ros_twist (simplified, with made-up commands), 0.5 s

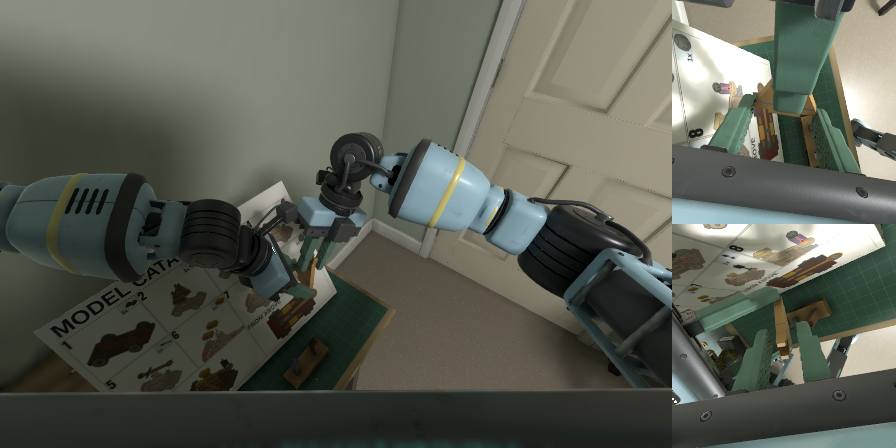R 407 42 201, -32 38 -87, 42 -77 -48, 25. L 390 66 173, 23 -44 -87, -89 -47 0, 55. Base. Camera 89 0 643, 68 0 -73, -1 -100 0

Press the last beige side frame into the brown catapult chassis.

right_twist: {linear: {x: 0.000, y: 0.000, z: 0.000}, angular: {x: 0.00, y: 0.00, z: 0.00}}
right_gripper: {position: 0.000}
left_twist: {linear: {x: 0.000, y: 0.000, z: 0.000}, angular: {x: 0.00, y: 0.00, z: 0.00}}
left_gripper: {position: 0.045}
cmd_vel: {linear: {x: 0.000, y: 0.000}, angular: {z: 0.000}}
